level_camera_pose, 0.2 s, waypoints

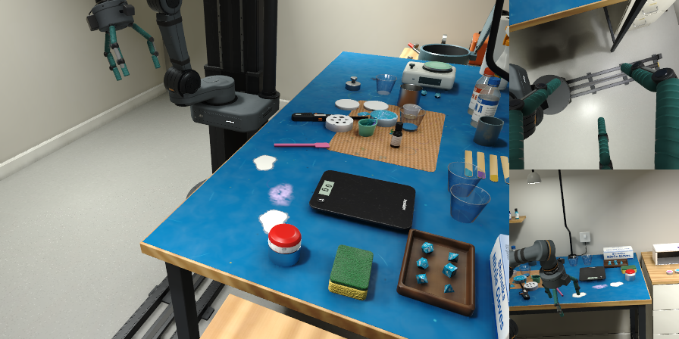R -351 364 1119, 28 92 -26, -1 -27 -96, 128. Base. Camera 543, 0 53 85, 100 0 0
R412591530528592474499473404128 B500500500

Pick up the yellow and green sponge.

hold
